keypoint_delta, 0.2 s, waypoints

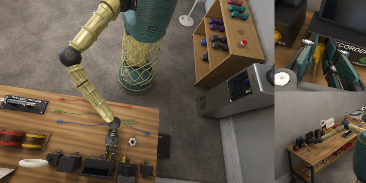R -80 991 -80, -10 44 -89, -99 0 11, 20. Base. Camera 1055, 10 92 37, 99 -11 0

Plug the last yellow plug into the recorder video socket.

R501499501487501501513501498 B500500500
